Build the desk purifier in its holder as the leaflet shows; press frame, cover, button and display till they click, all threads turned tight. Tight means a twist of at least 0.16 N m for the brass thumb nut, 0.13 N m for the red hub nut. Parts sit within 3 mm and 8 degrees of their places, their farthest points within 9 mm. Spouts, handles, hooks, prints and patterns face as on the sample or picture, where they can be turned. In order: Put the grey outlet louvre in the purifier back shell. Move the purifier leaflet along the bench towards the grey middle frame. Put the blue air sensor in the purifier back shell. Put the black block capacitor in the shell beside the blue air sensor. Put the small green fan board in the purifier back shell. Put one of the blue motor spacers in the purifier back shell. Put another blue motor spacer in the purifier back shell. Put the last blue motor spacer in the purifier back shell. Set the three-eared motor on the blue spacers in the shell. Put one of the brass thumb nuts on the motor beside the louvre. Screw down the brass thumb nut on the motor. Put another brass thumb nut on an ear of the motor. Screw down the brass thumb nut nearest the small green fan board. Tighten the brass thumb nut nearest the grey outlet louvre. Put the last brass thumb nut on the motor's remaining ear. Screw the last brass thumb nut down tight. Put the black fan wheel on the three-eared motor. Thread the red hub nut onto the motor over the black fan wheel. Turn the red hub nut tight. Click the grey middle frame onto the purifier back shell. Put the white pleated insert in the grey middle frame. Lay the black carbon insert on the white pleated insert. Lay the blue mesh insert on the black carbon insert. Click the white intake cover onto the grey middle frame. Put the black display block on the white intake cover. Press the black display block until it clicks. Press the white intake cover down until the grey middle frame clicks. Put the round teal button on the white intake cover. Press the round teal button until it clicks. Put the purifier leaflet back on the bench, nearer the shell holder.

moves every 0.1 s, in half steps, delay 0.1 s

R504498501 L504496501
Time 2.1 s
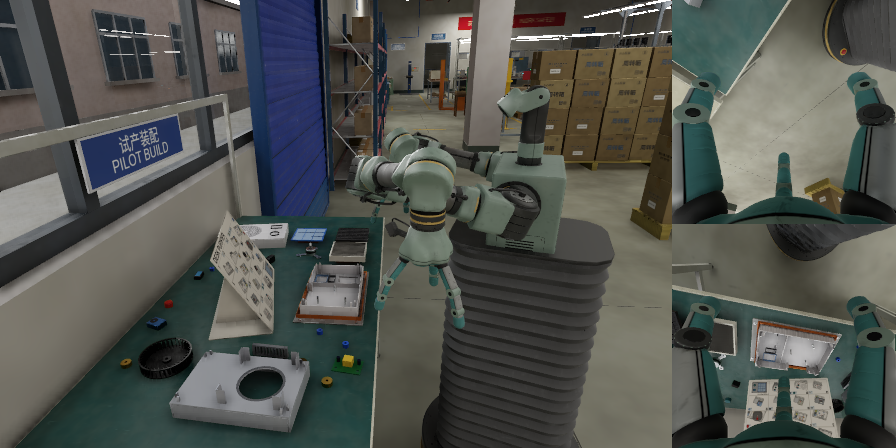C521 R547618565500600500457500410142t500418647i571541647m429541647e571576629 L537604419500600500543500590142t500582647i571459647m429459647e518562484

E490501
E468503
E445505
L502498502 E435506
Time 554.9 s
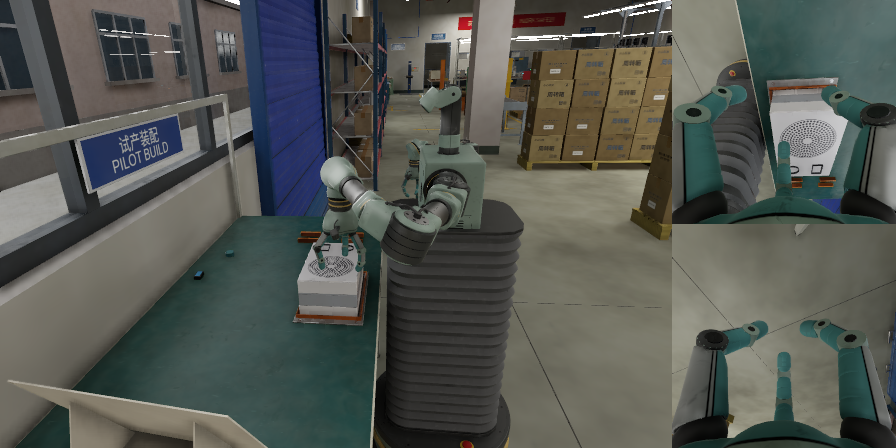C521 R594661760501600503454498589042t500471646i525515646m475515647e642599707 L500624503500600500406500466093t500555646i547473646m453473646e534583444

R499496496 L501500496
L501500494
hold
hold
hold
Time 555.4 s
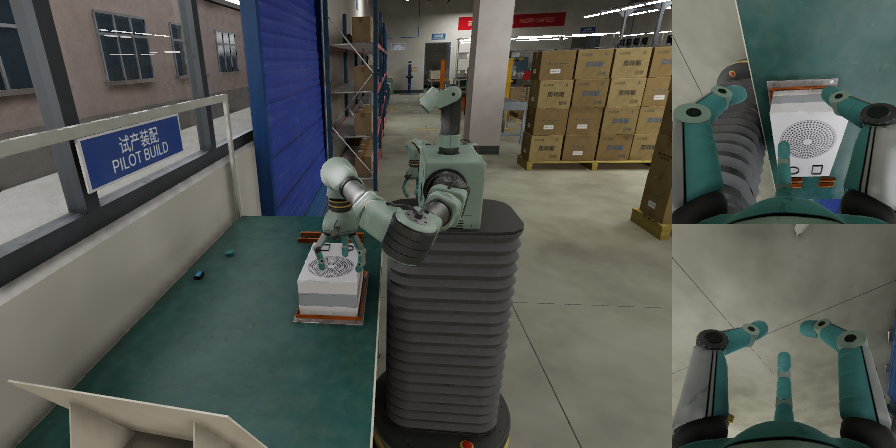C521 R594661760501600503454498589042t500471646i525515646m475515647e642599707 L500625503500600500406500466093t500555646i547473646m453473646e534583444

hold
B499500503
B497501510
B494503522
B491505534
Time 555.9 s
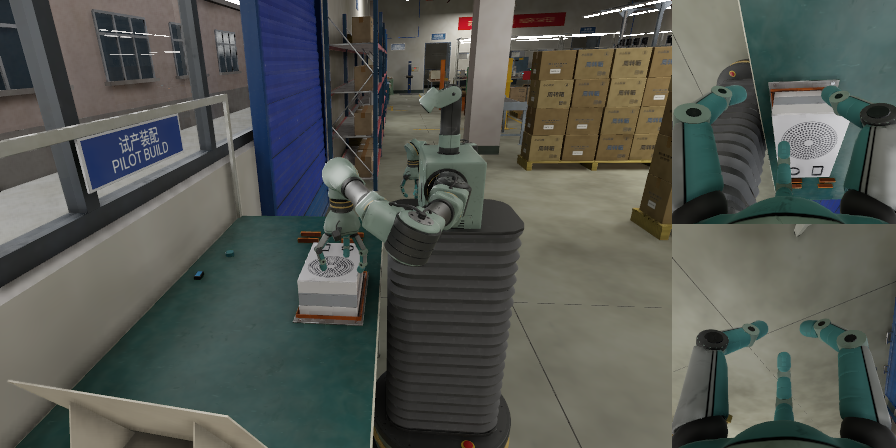C521 R592661760501600503453498588042t500471646i525515646m475515647e641599708 L501625502500600500406500465093t500555646i547473646m453473646e536583443

B488506546
B485507556
L504498498 B482508565
B480509572
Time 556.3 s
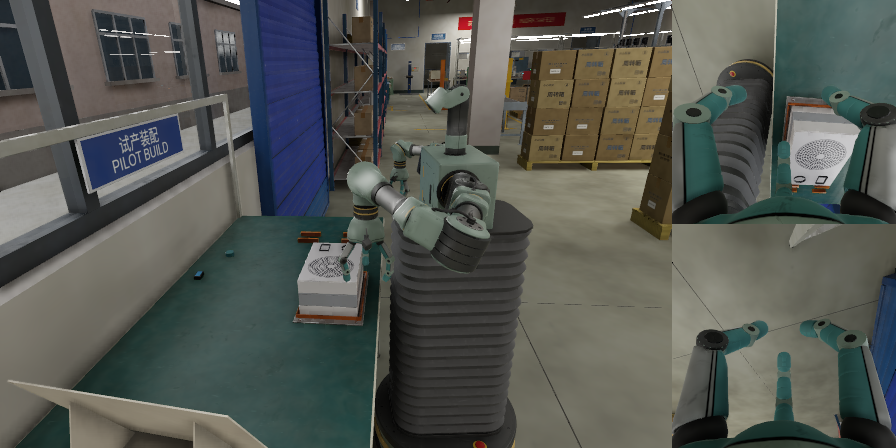C521 R571661755500600503441498581042t500471646i525515646m475515647e629599710 L518625486500600500413500452093t500555646i547473646m453473646e557583434

B479509577
B478510581
B478510583
B478510584
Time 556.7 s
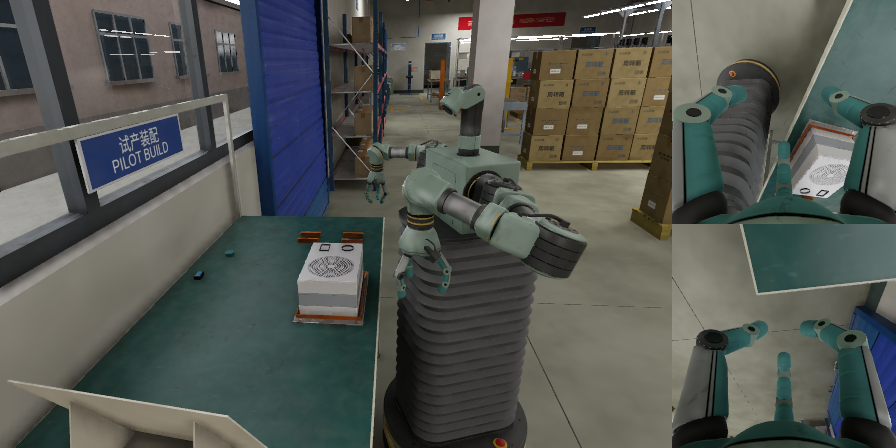C521 R545661743500600503427498568042t500471646i525515646m475515647e608599710 L544624470500600500423500436093t500555646i547473646m453473646e597583426

B478509581
B479509577
B481509571
B483508565
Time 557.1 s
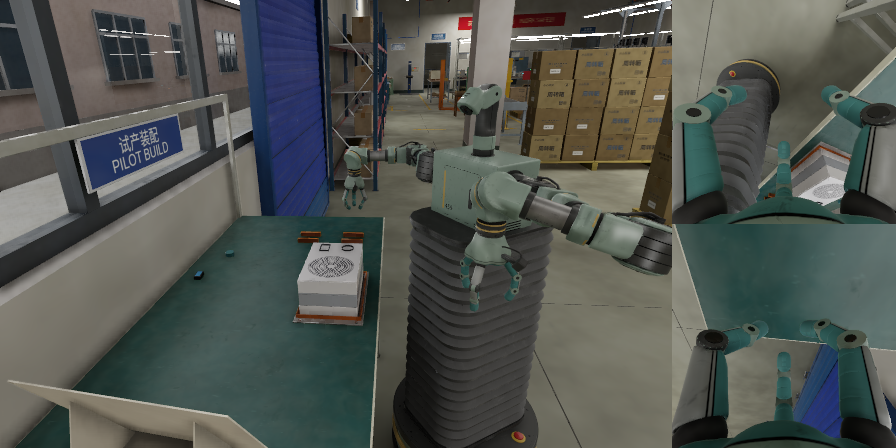C521 R514661721499600503412498547042t500471646i525515646m475515647e586599706 L583625456500600500442500418093t500555646i547473646m453473646e640583426

B485507556
B488506546
B491505534
B494503522
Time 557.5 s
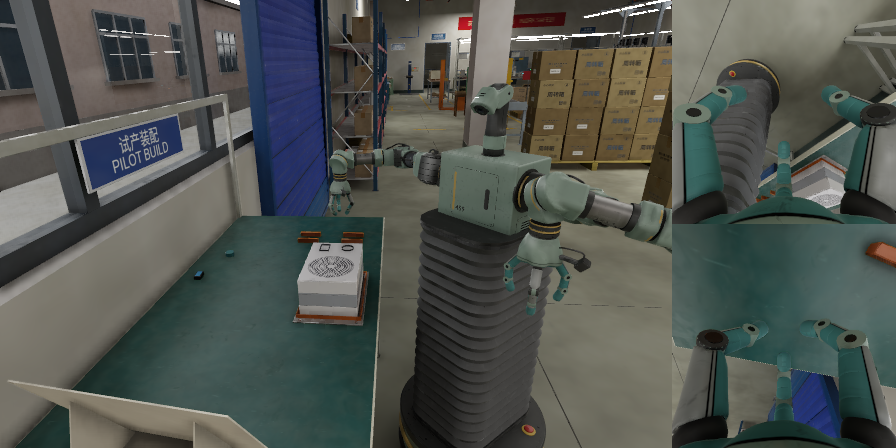C521 R499661704499600503406498533042t500471646i525515646m475515647e571599699 L607625452499600500455500411093t500555646i547473646m453473646e670583432

B497501511
B501499508
B504495514
B507491526
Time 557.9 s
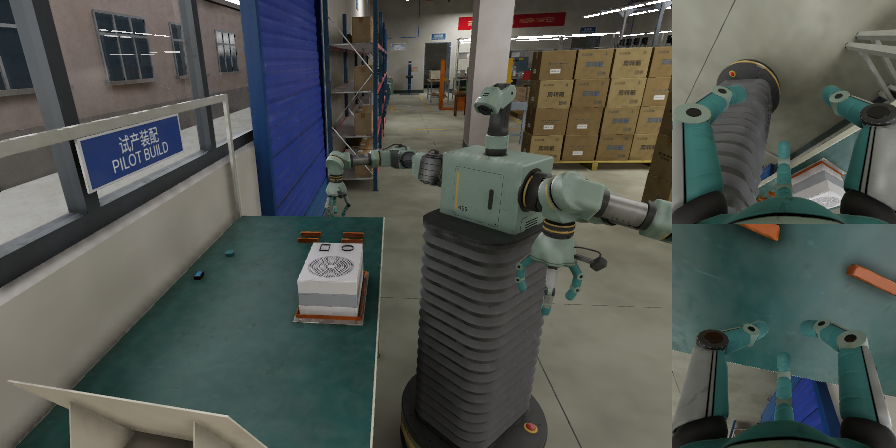C521 R495661700498600503405498530042t500471646i525515646m475515647e566599697 L613624452499600500459500409093t500555646i547473646m453473646e678583435

B509487539
B512485550
B515482559
B518479567
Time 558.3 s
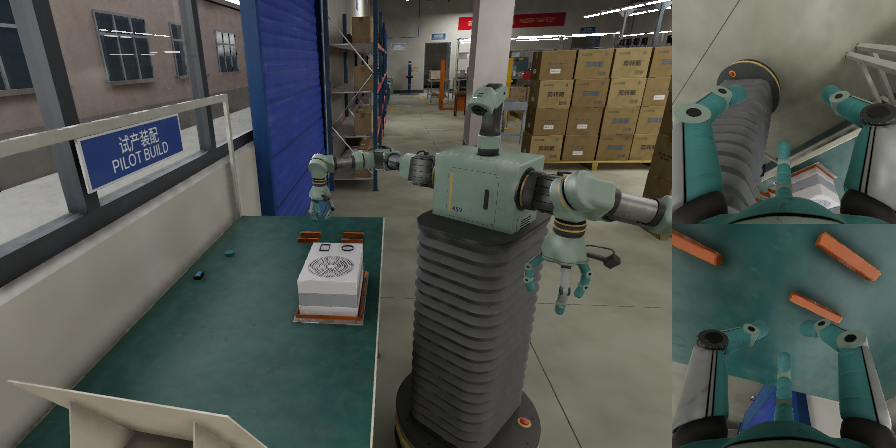C521 R474661685498600503402497518042t500471646i525515646m475515647e548599692 L620624454500600500469500405093t500555646i547473646m453473646e686583443

B520477574
B521476579
B521475582
B522475584
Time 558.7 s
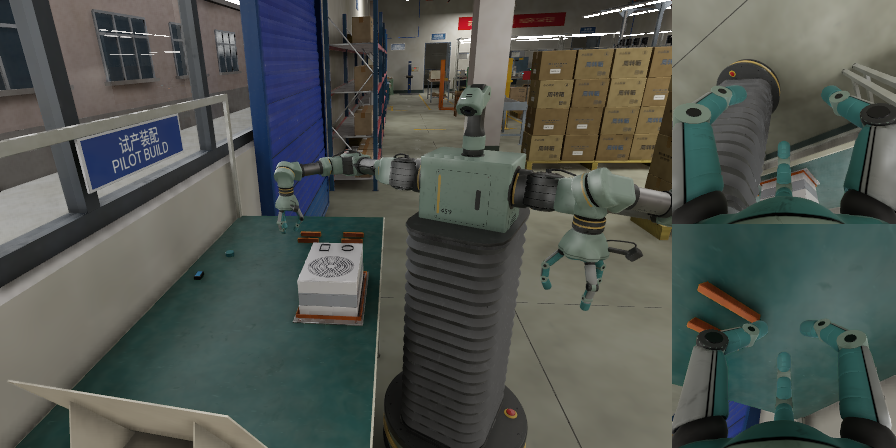C521 R445661658498600502400498500042t500471646i525515646m475515647e514599676 L630624457500600500487500401093t500555646i547473646m453473646e699583460

B522475583
B521476580
B519477575
B518479569
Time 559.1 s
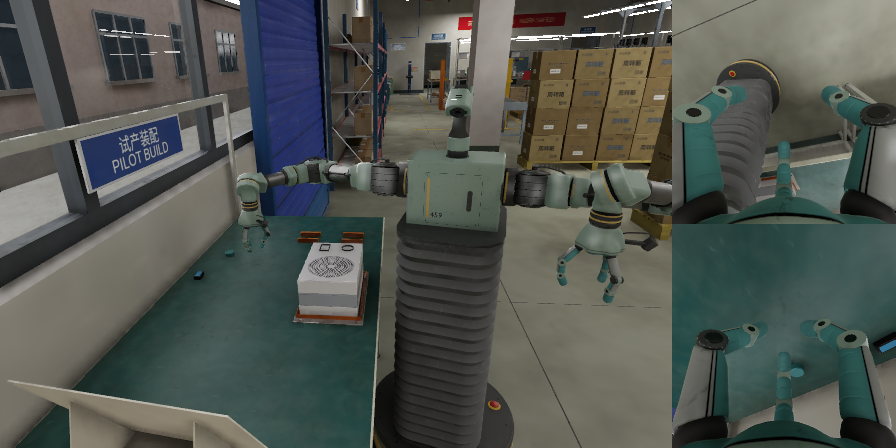C521 R416661616497600502403498477042t500471646i525515646m475515647e479599650 L643624463500600500511500401093t500555646i547473646m453473646e709583483

B516481562
B513483553
B510487542
B508490530
